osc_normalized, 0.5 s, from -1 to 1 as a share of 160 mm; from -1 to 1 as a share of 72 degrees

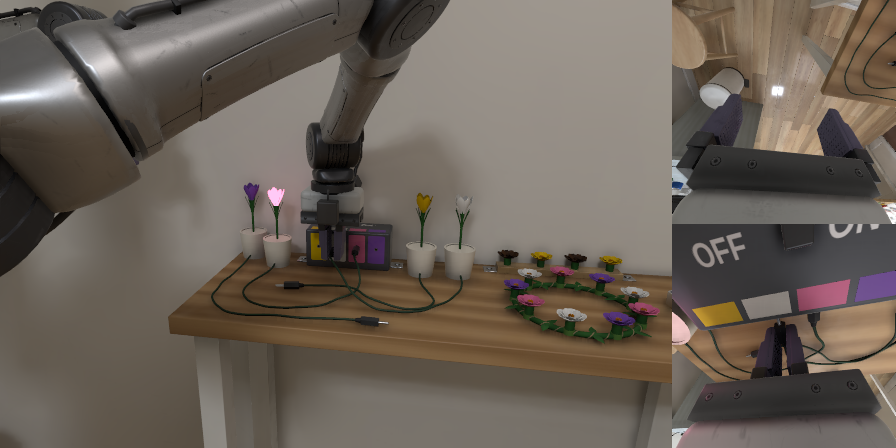R 550 -377 51, 0 0 -100, -1 -100 0, 10. L 447 -39 211, 0 0 -100, 0 -100 0, 94. Base. Camera -182 -515 310, 95 17 -28, 18 -98 0

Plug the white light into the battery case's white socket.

[0.026, -0.004, -0.011, 0.000, 0.000, 0.000, 1.00, 0.000, 0.000, 0.000, 0.000, 0.000, 0.000, -1.00, 0.000, 0.000, 0.000]
